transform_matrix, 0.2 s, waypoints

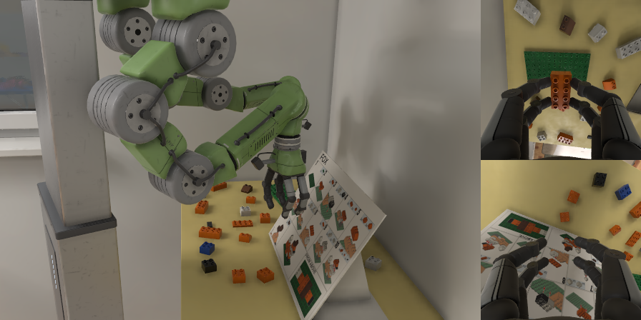R 337 -145 198, 0 0 -100, 0 100 0, 42, tips 18 -29 147, 18 29 147, -18 29 147, -18 -29 147. L 635 266 138, 1 -1 -100, -23 -97 0, 25, tips 18 20 145, 18 -21 146, -18 -21 146, -18 20 146. Base. Camera -244 -938 654, 47 82 -33, 87 -50 1
right matrix: -1.000 0.000 -0.004 0.337 0.000 1.000 0.000 -0.145 0.004 0.000 -1.000 0.198; gripper: 0.042; thumb: 0.018 -0.029 0.147; index: 0.018 0.029 0.147; middle: -0.018 0.029 0.147; ring: -0.018 -0.029 0.147
left matrix: 0.973 -0.231 0.008 0.635 -0.231 -0.973 -0.005 0.266 0.009 0.004 -1.000 0.138; gripper: 0.025; thumb: 0.018 0.020 0.145; index: 0.018 -0.021 0.146; middle: -0.018 -0.021 0.146; ring: -0.018 0.020 0.146
base: 0.000 0.000 0.000

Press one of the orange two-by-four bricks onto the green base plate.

right matrix: -1.000 0.000 0.000 0.334 0.000 1.000 0.000 -0.145 0.000 0.000 -1.000 0.199; thumb: 0.018 -0.029 0.146; index: 0.018 0.029 0.146; middle: -0.018 0.029 0.146; ring: -0.018 -0.029 0.146
left matrix: 0.973 -0.231 0.011 0.633 -0.231 -0.973 -0.005 0.266 0.011 0.003 -1.000 0.140; gripper: 0.010; thumb: 0.018 -0.009 0.131; index: 0.018 0.020 0.122; middle: -0.018 0.020 0.122; ring: -0.018 -0.020 0.123
base: -0.001 0.000 0.000
